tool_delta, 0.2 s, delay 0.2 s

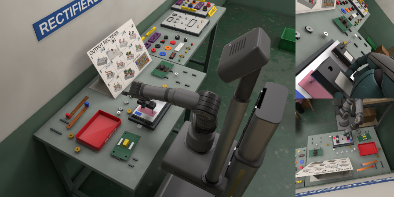R -1 929 889, 0 100 0, 49 0 87, 18, tips 14 17 91, 15 59 92, 6 37 53. Base. Camera 1032, 0 71 71, 100 0 0

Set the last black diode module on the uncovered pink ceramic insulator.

R500500544500500500485t501507497i500491497m500500501 B500500500
